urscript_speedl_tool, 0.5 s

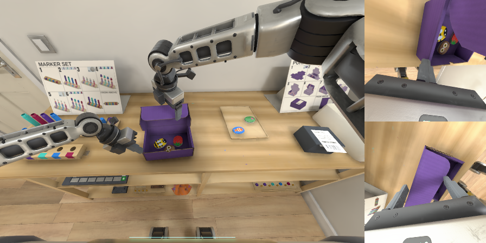R -49 326 354, -1 98 17, 66 14 -74, 90. L -178 459 246, 48 88 6, 87 -48 10, 0. Base. Head 0 49. Camera 1340, 0 75 66, 100 0 0

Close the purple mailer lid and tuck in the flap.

speedl(in_tool([-0.042, 0.080, 0.064, 0.07, 0.04, -0.01]), a=5) # right
rq_move(80) # right
speedl(in_tool([0.000, 0.000, 0.000, 0.00, 0.00, 0.00]), a=5) # left
rq_move(255) # left
set_base([0.000, 0.000, 0.000])
set_head([0.00, 0.00])
